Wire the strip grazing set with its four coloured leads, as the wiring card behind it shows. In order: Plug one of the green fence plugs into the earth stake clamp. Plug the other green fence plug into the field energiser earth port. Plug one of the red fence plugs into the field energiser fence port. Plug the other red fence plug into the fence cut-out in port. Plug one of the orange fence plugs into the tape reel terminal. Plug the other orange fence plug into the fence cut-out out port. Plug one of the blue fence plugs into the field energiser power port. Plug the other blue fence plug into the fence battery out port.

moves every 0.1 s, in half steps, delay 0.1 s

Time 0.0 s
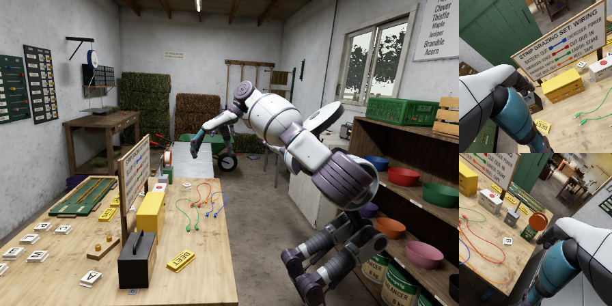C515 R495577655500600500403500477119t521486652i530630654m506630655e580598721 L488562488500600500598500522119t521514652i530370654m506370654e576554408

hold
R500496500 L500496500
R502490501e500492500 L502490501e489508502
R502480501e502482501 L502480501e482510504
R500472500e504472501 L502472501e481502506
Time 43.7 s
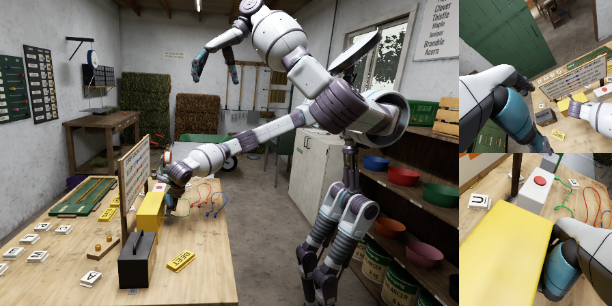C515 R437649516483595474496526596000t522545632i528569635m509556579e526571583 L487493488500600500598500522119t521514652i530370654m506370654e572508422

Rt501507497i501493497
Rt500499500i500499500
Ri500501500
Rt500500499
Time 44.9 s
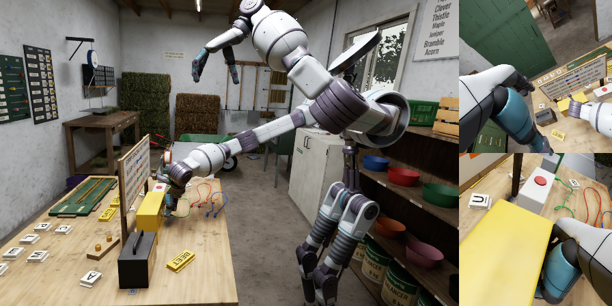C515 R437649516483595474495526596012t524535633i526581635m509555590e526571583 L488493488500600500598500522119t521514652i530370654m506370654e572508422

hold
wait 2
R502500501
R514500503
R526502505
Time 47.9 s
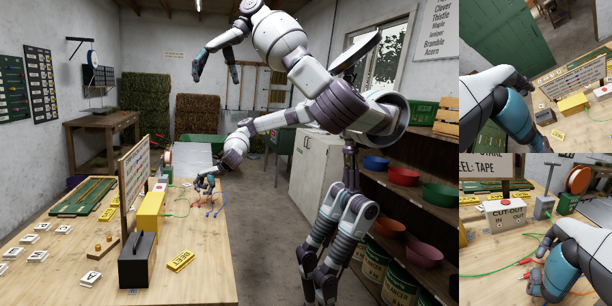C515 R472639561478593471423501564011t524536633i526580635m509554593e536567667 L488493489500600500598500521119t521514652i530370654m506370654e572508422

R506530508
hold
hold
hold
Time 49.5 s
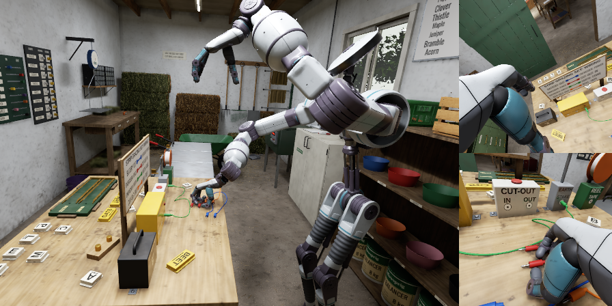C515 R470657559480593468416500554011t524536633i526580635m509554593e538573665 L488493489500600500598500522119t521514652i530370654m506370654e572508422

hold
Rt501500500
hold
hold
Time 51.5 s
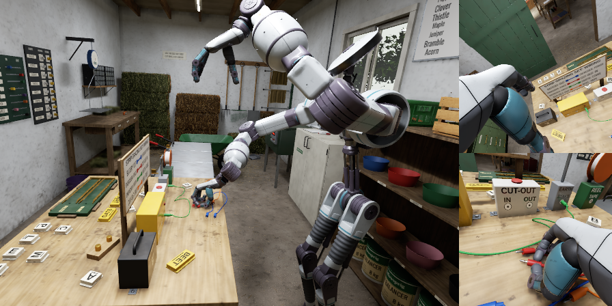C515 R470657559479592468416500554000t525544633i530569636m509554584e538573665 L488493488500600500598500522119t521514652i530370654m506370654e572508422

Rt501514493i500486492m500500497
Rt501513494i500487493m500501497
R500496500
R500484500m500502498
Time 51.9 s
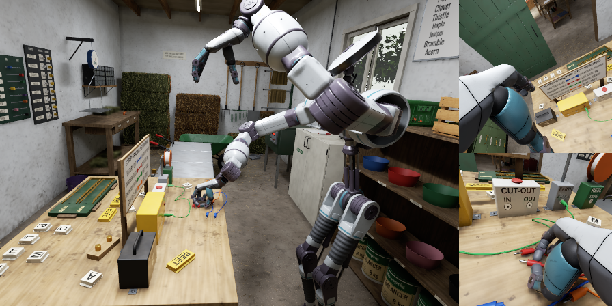C515 R469657559479592468416500554000t524544633i530569636m509554580e538573665 L488493488500600500598500522119t521514652i530370654m506370654e572508422

R499466497
R498448495500502500500i500486492
R497448478499510497500e483482483
R498466453496518492500e473498450
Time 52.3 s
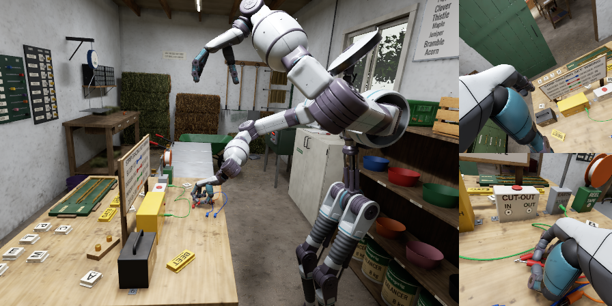C515 R469649558479592468417500555000t524544634i531569636m509556578e536570665 L488493489500600500598500522119t521514652i530370654m506370654e572508422

R495486430495526490500t502515492i498486492e470516424
R495498424493532489500t503518490i499484490e472528410
R493498423493534491500t504520489i500482488e476530407
R494498428490536492500t505522487i505478484e482528407
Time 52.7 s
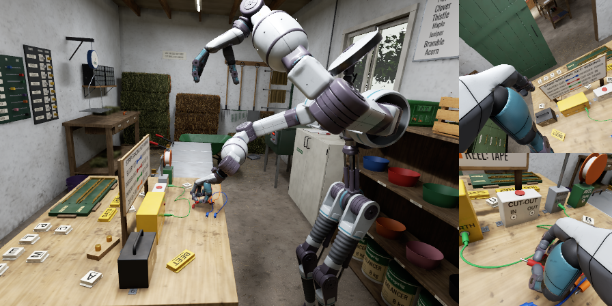C515 R468646546479592468427507568000t523544633i527569637m509556578e532573652 L488493488500600500598500522119t521514652i530370654m506370654e572508422

R497500431490536492500t505524486i506476482e488528409
R497498435490538492500t505526484i506474480e491526412
R497502435490538492500e494528413
R496502433489536494500t505526485e499526413
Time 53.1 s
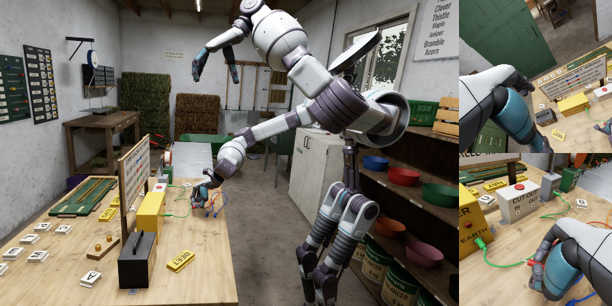C515 R467646532476591466448517584000t523545633i527569637m509556578e529579634 L488493489499600500598501522119t521514652i530370654m506370654e572508422

R495498430487536495500t505524487i506475481e501520411
R495498428487536495500i506474480e504518410
R498502427489534496500t504525486i506473478e507516409
R499502425490532499500e507514407
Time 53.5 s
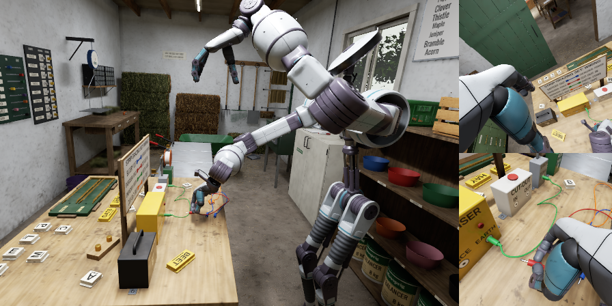C515 R466645517471589465473527592000t523546632i527570637m509556578e529583615 L488493488500600500598500522119t521514652i530370654m506370654e572508422

R495498428492526499500e508506416
R495500435494518500500e507500426
R495500454496510501500
R499500478t503523487i505474479
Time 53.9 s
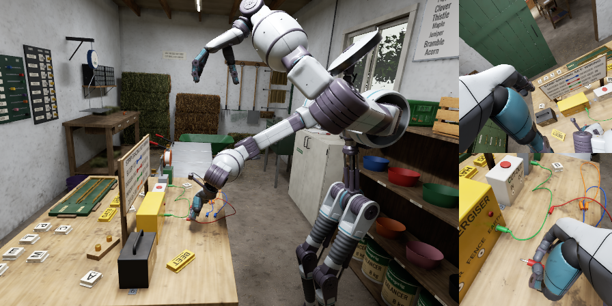C515 R465646502466587466491533594000t524546633i528570637m509556578e530585597 L488493488500600500598500522119t521514652i530370654m506370654e572508422

Rt503519490i505477482m500501499
Rt502516492i504480485m500501497
Rt501512495i503483488
Rt501510496i503484489m500500499
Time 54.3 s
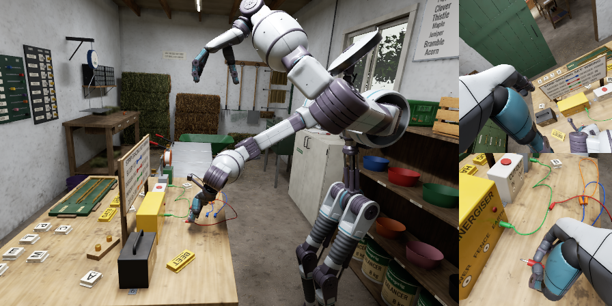C515 R464646500465587465492534594000t523545633i527569637m509557577e531585594 L488493489500600500598500522119t521514652i530370654m506370654e572508422

R490498499m500499501
R473496497
R455494497501500498500
R444494497499498496500t501512494i500486490m500500502
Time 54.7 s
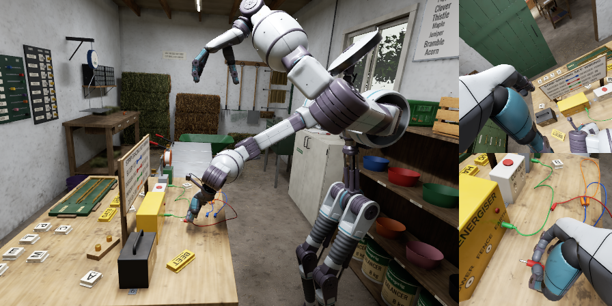C515 R461645499465587465492534594000t523544634i531569637m509556577e530583592 L488493488499600500598500522119t521514652i530370654m506370654e572508422

R437490499t501513493i500485489
R439490500499498497500t502516492i502482487e489468471
R450498497t503520490i505479485e492472470
R464508500500500500500t503522488i505477483e498484476
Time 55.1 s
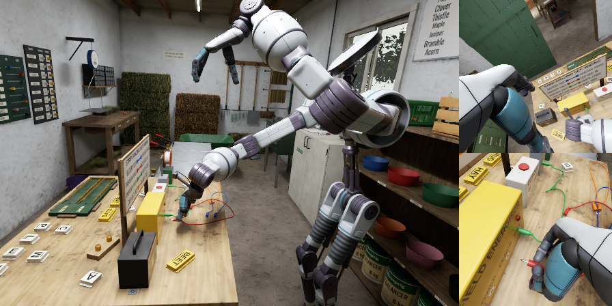C515 R450644499468588465492535593000t522543634i527569637m509556578e529579587 L488493488500600500598500522119t521514652i530370654m506370654e572508422

R483524500t504525486i506475481e504502482
R494526500t504527484i506473478e504508489
R497520501t503524486i505476481m500500499e504506495
Rt503520489i505479484m500501497e503504499
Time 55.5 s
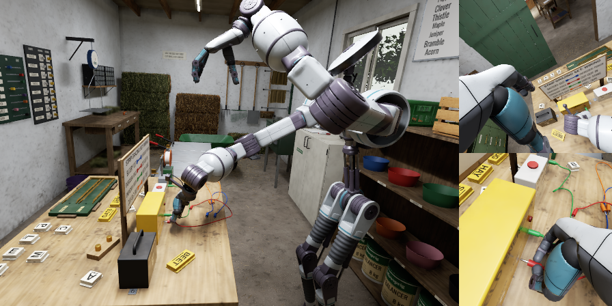C515 R445648499469588465492534594000t522544634i528569637m509556579e529578583 L488493488500600500598500522119t521514652i530370654m506370654e572508422

Rt502516492i504482487
Rt504515493i503486492m500500499
Rm500500501
R498502499
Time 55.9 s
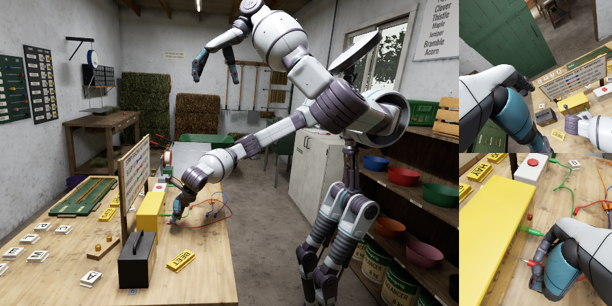C515 R445648499468588465492535594000t523544634i534568637m509557576e529578583 L488493488500600500598500522119t521514652i530370654m506370654e572508422

R496502499
R494500498i493491494m500499501
R492498499
R492500499
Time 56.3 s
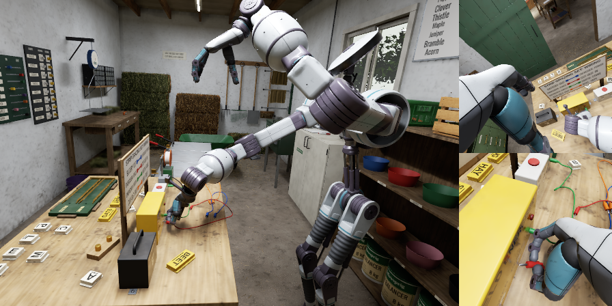C515 R444649499468588465492535593000t521544634i532568636m509556577e529577582 L488493488500600500598500522119t521514652i530370654m506370654e572508422

R492500497t504513493i501485490m500500501
Rt505516492i503483490
Rt503514493i503485491
hold
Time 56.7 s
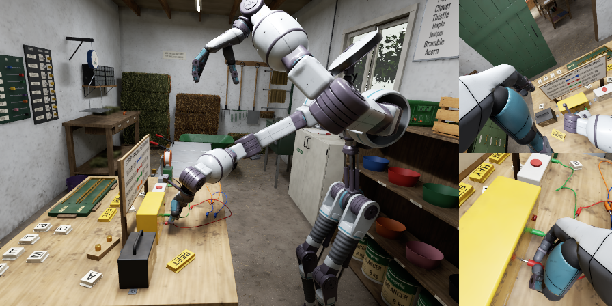C515 R442649499468588465492535594000t523545634i527569637m509556578e529577581 L488493488500600500598500522119t521514652i530370654m506370654e572508422

hold
Rt504516492i502483489
Rt504518490i502481487
R499498497t505522487i504477484
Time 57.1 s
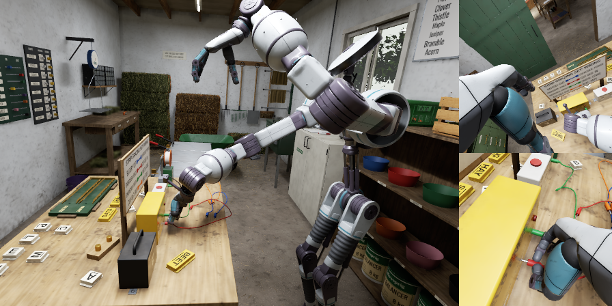C515 R442649499468588465492535593000t523545634i529569638m509556578e529577581 L488493489500600500598500522119t521514652i530370654m506370654e572508422

R498498499t504519490i504480487m500500499
R497496497t504515493i503484490
Rt504515492i504483489
Rt504518490i503480487
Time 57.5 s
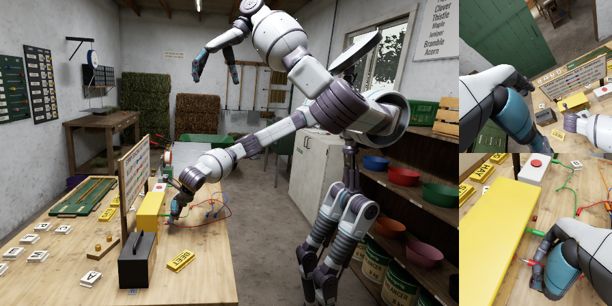C515 R442648498468588465492535594000t523545634i528569638m509556578e529577581 L488493488500600500598500522119t521514652i530370654m506370654e572508422

R499496497t504521488i503478485m500500501
R500498500t505523486i506476483
Rt505526484i506474481
Rt506528482i507472479
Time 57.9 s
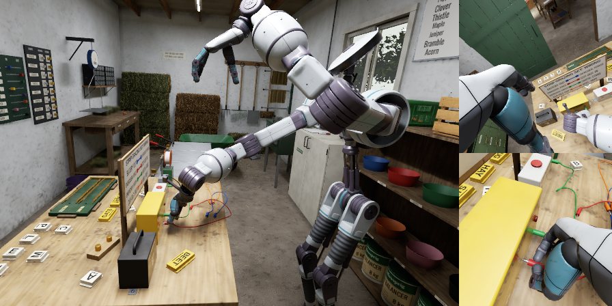C515 R442648498468588465492535594000t523545634i527569638m509556578e529576581 L488493488500600500598500522119t521514652i530370654m506370654e572508422

Rt505526484i506474481
Rt506528482i507472478
hold
R494500498501504498500
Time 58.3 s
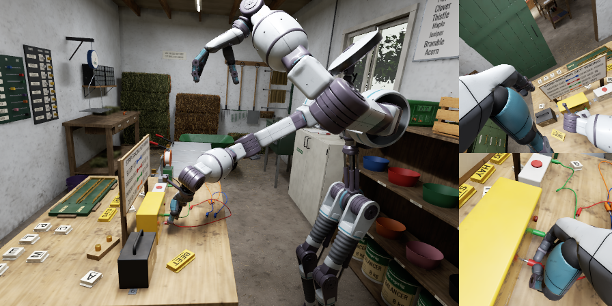C515 R442648498468588465492535593000t523545634i527569638m509556579e529576581 L488493488500600500598500522119t521514652i530370654m506370654e572508422

R488500498501508496500
R484498498501510496500
R484500498501510496500e498478470
R485500499501510498500e496474469
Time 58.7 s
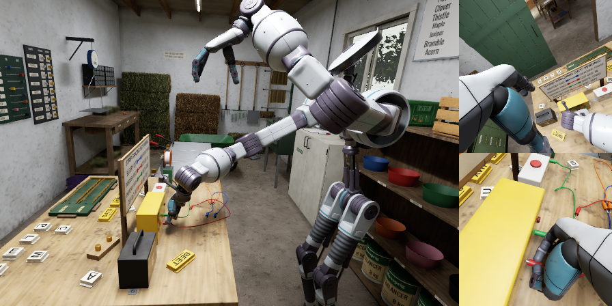C515 R440648498469589467499534594000t522545634i527570638m509556579e529573574 L488493488499600500598501522119t521514652i530370654m506370654e572508422

R481500500501510498500e499472466
R477500498499510496500e504470457
R479502499499510496500e506470453
R479502499501506498500e505476461
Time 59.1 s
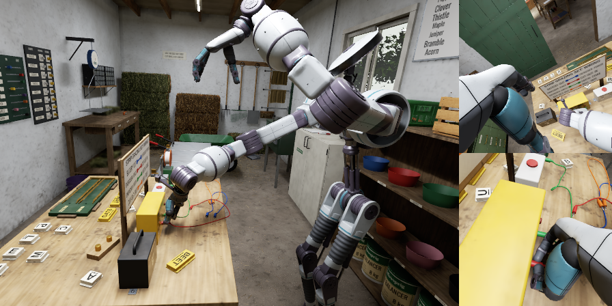C515 R438648498469590469506534594000t520546633i527570638m509556579e529570570 L488493489499600500598501522119t521514652i530370654m506370654e572508422

Re505484474
hold
hold
R487502500499494502500
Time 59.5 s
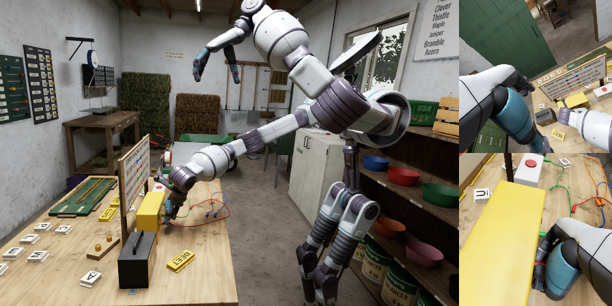C515 R438647498468590470507534594000t518546633i527570638m509556579e530568567 L488492489499600500598501522119t521514652i530370654m506370654e572508422

R493502502501488504500e487502531
R499502502500484506500
R503502503499484504500
R504502501499488502500
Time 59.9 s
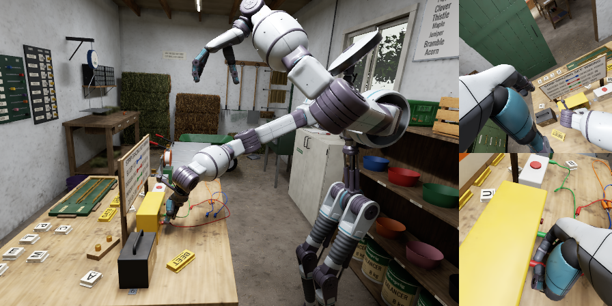C515 R438648498468589467497534594000t520546634i527570638m509556579e527569576 L487493488500600500598500521119t521514652i530370654m506370654e572508422

hold
hold
hold
Rt506521488i505477485
